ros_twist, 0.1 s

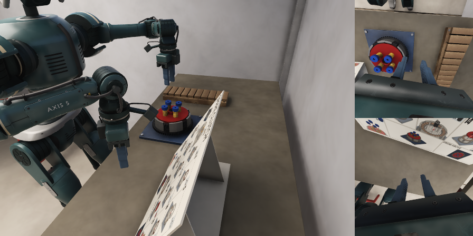R 448 -257 137, -1 0 -100, 49 -87 -1, 35. L 424 206 166, 0 0 -100, 18 98 0, 35. Base. Camera 723 -651 531, -26 81 -52, 96 28 -3

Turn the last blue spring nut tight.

right_twist: {linear: {x: 0.000, y: 0.000, z: 0.000}, angular: {x: 0.00, y: 0.00, z: 0.00}}
right_gripper: {position: 0.035}
left_twist: {linear: {x: -0.034, y: 0.231, z: 0.010}, angular: {x: 0.00, y: 0.00, z: 0.00}}
left_gripper: {position: 0.035}
cmd_vel: {linear: {x: 0.000, y: 0.000}, angular: {z: 0.00}}
